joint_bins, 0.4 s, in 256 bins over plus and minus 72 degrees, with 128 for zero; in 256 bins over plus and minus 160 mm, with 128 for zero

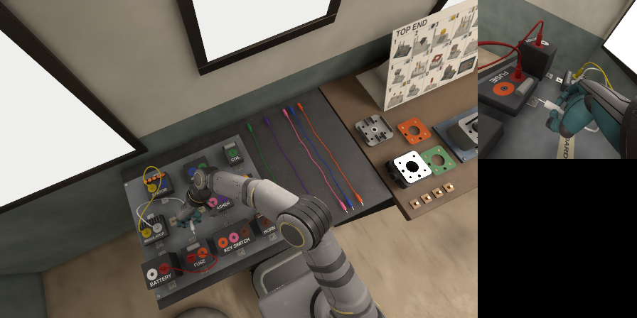R joints 1 58 30 75 22 53 -70, 467 274 43, -37 7 -93, 18 98 0, 2, tips 15 28 90, 16 48 92, 5 37 55. Torso joints 583. Base. Camera 282 130 901, 35 -11 -93, -45 -89 -6

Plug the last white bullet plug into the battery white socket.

118 111 122 132 120 128 142 0 128 128 128 128 128 128 128 128 128 128 128 128 128
